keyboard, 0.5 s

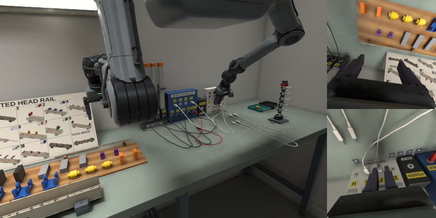R 360 334 1123, -19 90 39, -90 0 -43, 20. L -273 226 674, -10 97 23, -91 0 -42, 94. Base. Camera 428, -2 31 95, 100 5 0

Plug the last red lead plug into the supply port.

R> a53 r21 s99 q7
